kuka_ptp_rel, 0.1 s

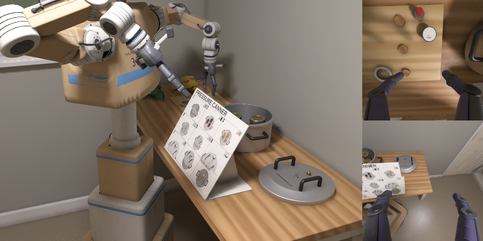R joints 17 107 23 142 -64 17 -143, 344 -337 467, 62 26 -74, 48 -88 9, 126, tips 0 -74 146, 0 74 147. L joints 106 96 -123 108 -73 -7 -130, 211 547 149, 1 -1 -100, 63 -78 2, 82, tips 0 50 146, 0 -49 147. Torso joints 657. Base. Camera 646 -1271 801, -28 87 -40, 95 31 1

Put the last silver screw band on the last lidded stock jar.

R: PTP_REL {A1 -0.06, A2 0.03, A3 0.00, A4 -0.03, A5 0.04, A6 -0.02, A7 -0.02}
L: PTP_REL {A1 -1.23, A2 3.58, A3 0.44, A4 -1.42, A5 0.88, A6 -0.37, A7 -1.88}
L: GRIP(82.1)
